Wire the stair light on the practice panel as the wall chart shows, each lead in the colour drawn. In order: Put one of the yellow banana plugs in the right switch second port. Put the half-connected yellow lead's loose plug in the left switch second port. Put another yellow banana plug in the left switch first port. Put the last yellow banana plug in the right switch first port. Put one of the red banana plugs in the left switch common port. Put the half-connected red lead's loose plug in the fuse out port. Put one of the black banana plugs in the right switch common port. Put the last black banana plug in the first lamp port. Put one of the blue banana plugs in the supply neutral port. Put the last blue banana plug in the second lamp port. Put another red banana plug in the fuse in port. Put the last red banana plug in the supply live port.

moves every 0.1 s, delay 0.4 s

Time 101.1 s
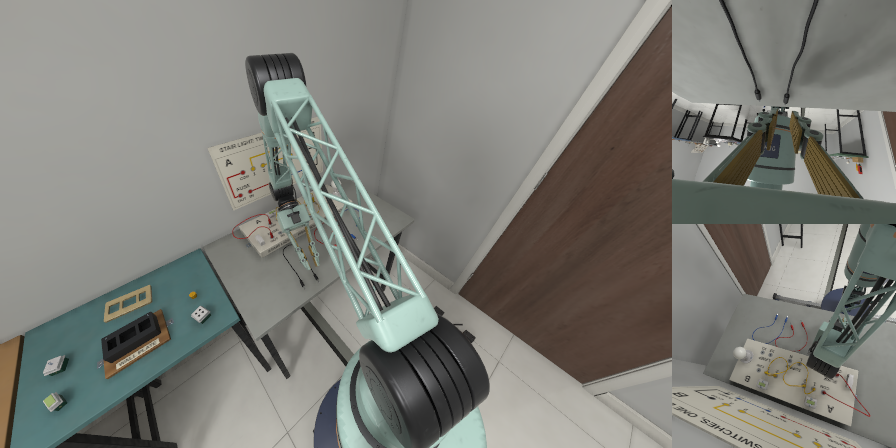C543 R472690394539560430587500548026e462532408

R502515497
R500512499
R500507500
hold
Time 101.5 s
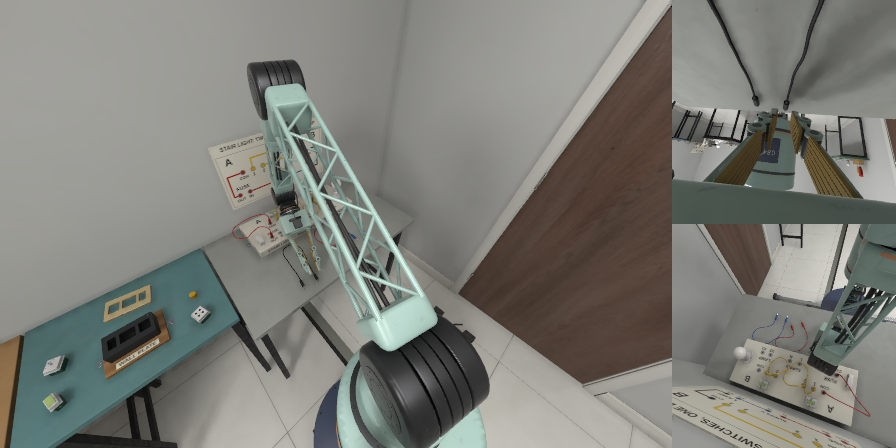C544 R474696391538560430587500548026e462536409

hold
R500502500501499501490
R500502500501499501490
R500502500500500500490
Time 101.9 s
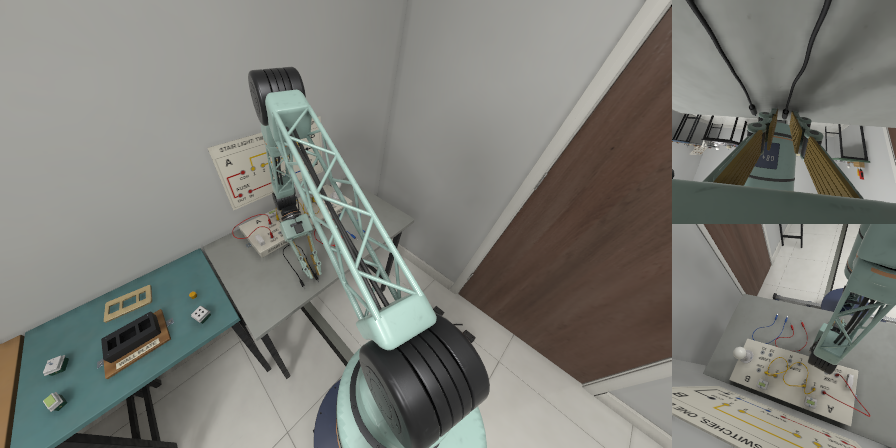C543 R474701391538561430587500548026e461539411

R499502500500500500482
hold
hold
hold
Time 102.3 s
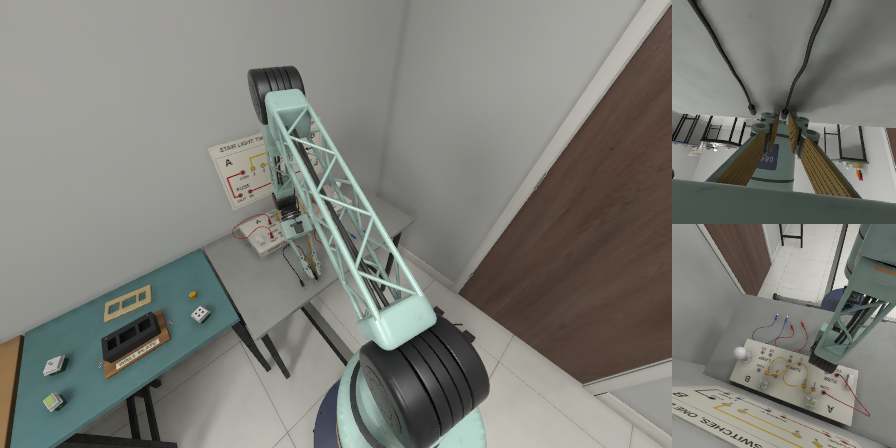C543 R474701391539562431587500549016e461539410

hold
hold
hold
R502490508503501502500
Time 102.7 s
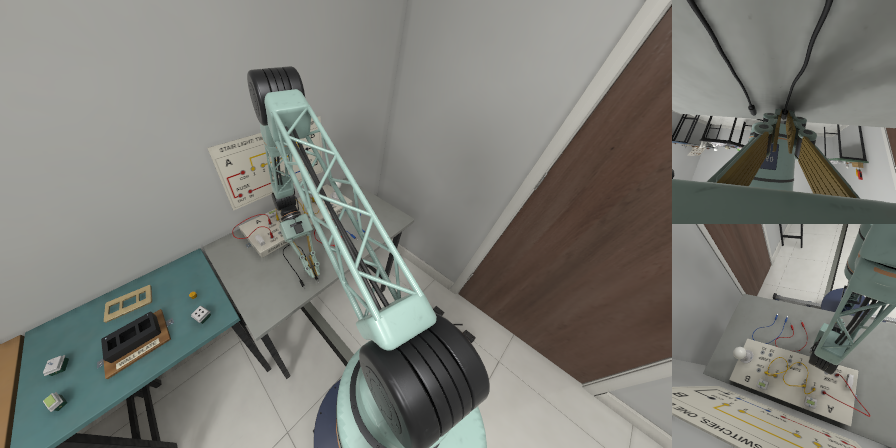C543 R474701391539561431587500549011e461539410

R504479517506501502500
R506470526512499503500
R507471531517495503500
R508472534519494503500
R509474537520494503500
R510476540520495503500
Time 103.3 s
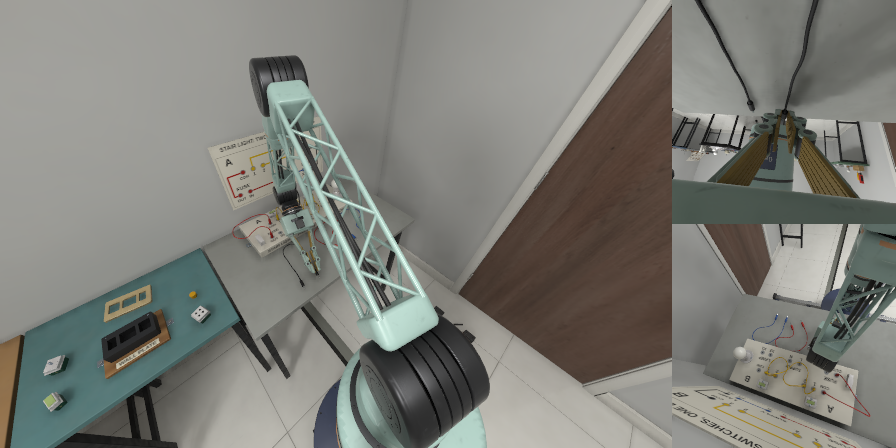C543 R475695395537566434588499548011e463534409

R510478542521495503500
R510480543521495504500
R509480545520495505500
R510482548520496506500
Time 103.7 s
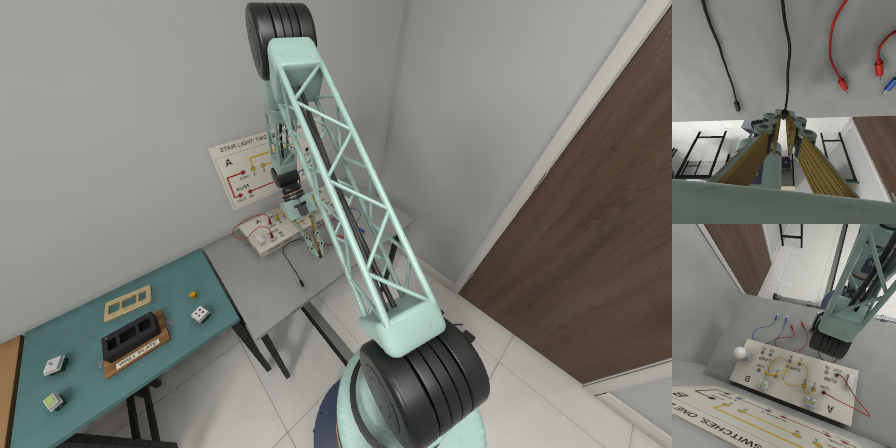C544 R479684410536582456585491552011e470512399

R509483550520496507500
R508485551520496508500
R508486552520496509500
R507489555519497510500
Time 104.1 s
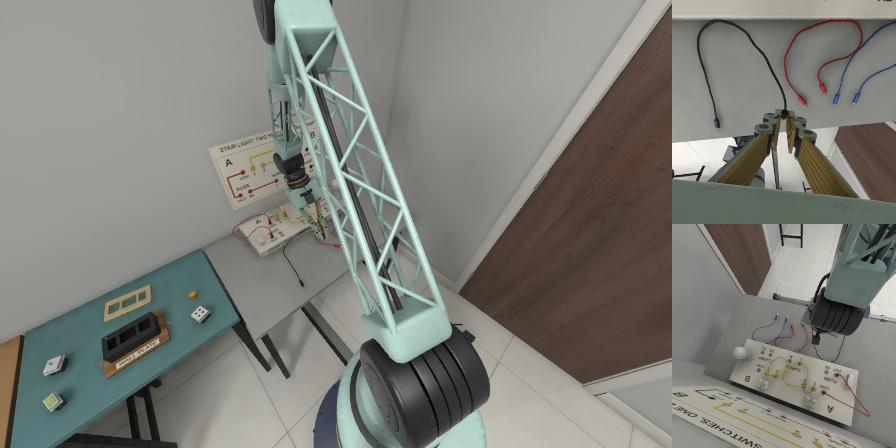C543 R483676428532593482583482553011e478496390

R506491556519497512500
R504492558518498513500
R502494558517498514500
R500498558516499515500
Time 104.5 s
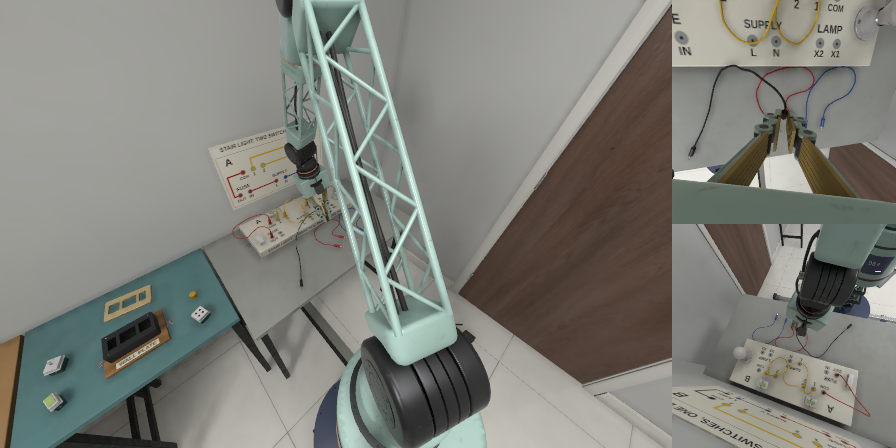C543 R487670452519598511583478551011e491486385

R499501555515499516500
R498500544512499513500
R498499531508499509500
R497499523505499507500
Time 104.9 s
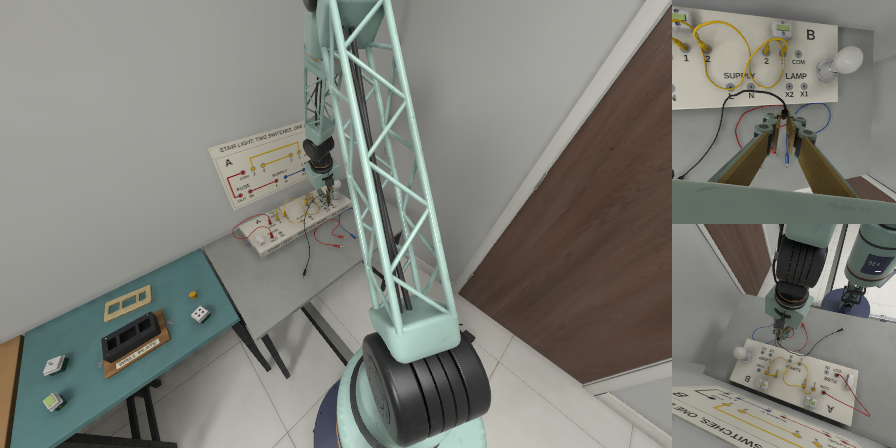C543 R488668472504595530585481549011e499485387

R497502519504499506500
R497503519504500506500
R497504520505499506500
R493511525506498509500
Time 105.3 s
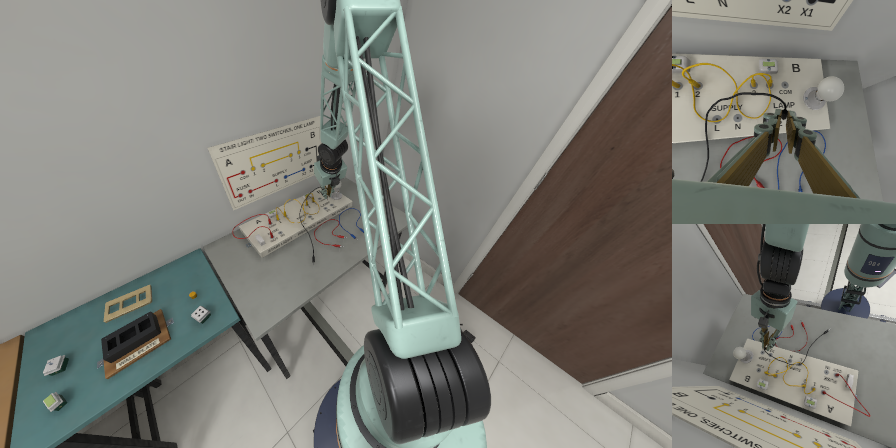C543 R487669486489590542587488547011e507490393

R486519537508496513500
R483527537507495512500
R484527525504496508500
R487519512503498504500
